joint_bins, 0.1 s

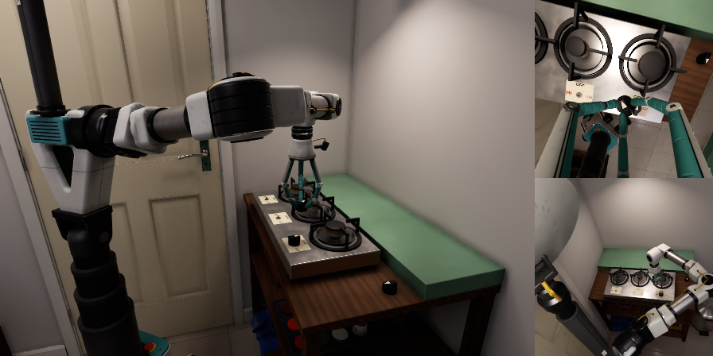R joints 65 114 -66 105 -80 85 -24, 285 -577 969, 0 1 -100, -96 -30 -1, 22, tips 0 -15 198, 18 11 199, -15 6 198. Torso joints 330. Base. Camera -526 -797 1335, 88 36 -32, 37 -93 -3

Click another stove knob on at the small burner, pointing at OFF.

129 118 132 130 124 133 162 10 128 130 127 126 127 127 130 126 126 128 128 128 128
